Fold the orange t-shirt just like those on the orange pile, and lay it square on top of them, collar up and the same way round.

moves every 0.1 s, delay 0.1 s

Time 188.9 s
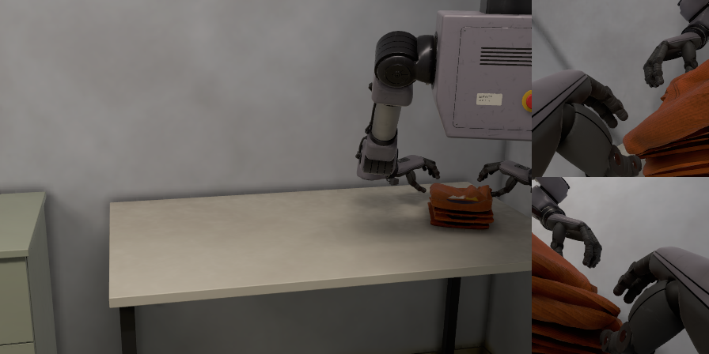C516 R676660766447571547447429546046t516518624i523579625m505579625r486580621l465580610e699618660 L629660776566570525434571475045t515483625i523423626m505423626r487423622l466422609e572615686

R508499493498500498500t500499500 L486496497499501503500
R504495493497500496500t500501500 L489493496498500505500
R502490493496500495500 L492490494497499506500
R502487492495500495500t500501500 L493488492497500506500
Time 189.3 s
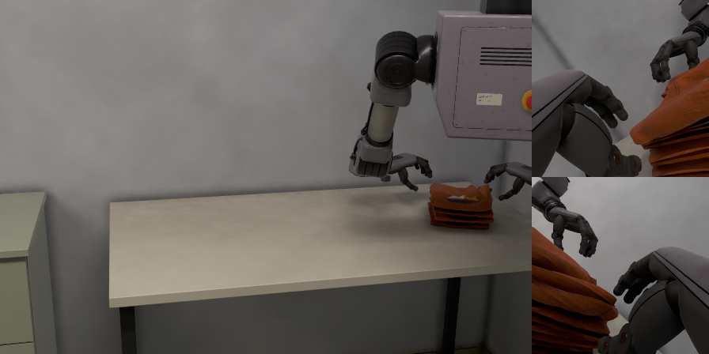C516 R680660763449573545445432548051t515513624i523579625m505579625r486580621l465580610e700620657 L623658775564573524431568475045t515483625i523423626m505423626r487423622l466422609e569617684

R502484492495500495500 L494486491498500506500
R501484493495500495500 L495486490498500506500
R501483494496500495500 L497486489498500506500
R500483494496500495500 L498485490498500507500
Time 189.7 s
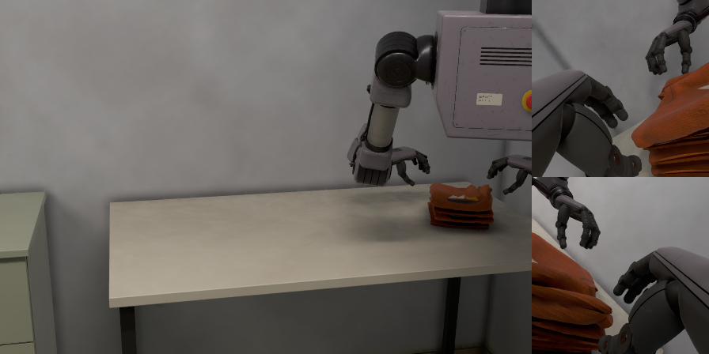C516 R681654759455580540440440553050t515514625i523579625m505579625r486580621l465580610e699622652 L620653771557580521425560472045t515483625i523423626m505423626r487423622l466422609e568621677

R500484494495500494500 L500485491497500507500
R500487495495500494500 L501488491497500507500
R499488496495500494500 L502489492497501508500
R497488496494500494500 L503489493497501508500
